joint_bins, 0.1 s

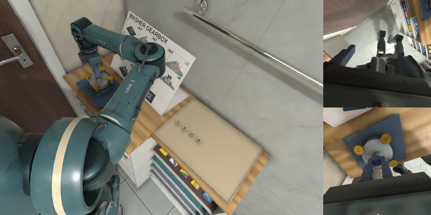R joints 94 26 -98 82 -86 85 -67, 520 -107 112, 1 0 -100, -83 -56 0, 20. L joints 167 54 -110 110 -33 115 -119, 240 243 453, 0 0 -100, 0 -100 0, 110. Torso joints 373. Base. Camera -56 -344 679, 57 -7 -82, -2 -100 8

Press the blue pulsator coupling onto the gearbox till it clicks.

127 128 128 128 128 128 128 23 128 128 128 128 128 128 128 255 128 128 128 128
